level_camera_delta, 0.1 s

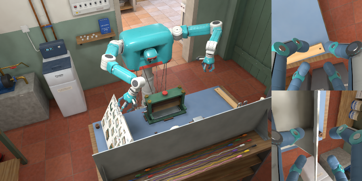R -159 983 912, -51 84 -17, -80 -39 45, 52, tips 0 -33 123, 33 0 123, 0 33 123, -33 0 123. L 490 1029 1324, 0 100 0, -70 0 72, 35, tips 0 24 123, 24 0 123, 0 -25 123, -24 0 123. Base. Camera 1292, -6 67 74, 100 8 0

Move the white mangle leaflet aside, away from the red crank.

R496510498500501500501t500499500i500500500m500500500r500500500 L500500500500500500501t500499500i500500500m500500500r500500500
